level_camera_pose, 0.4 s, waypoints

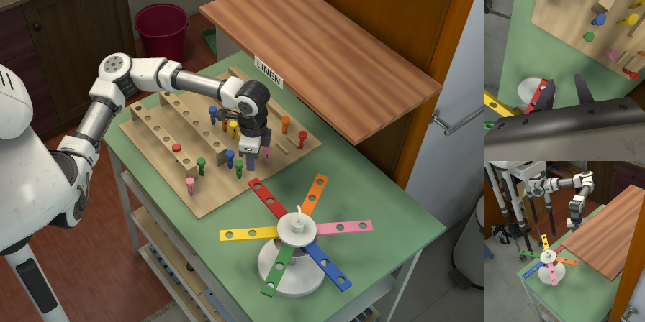R 37 1202 991, 2 100 1, 20 -1 98, 38. Camera 1411, 1 77 63, 100 -1 0
R509800498502600501520499598038

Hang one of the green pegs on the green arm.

R501825521500600500561500580038
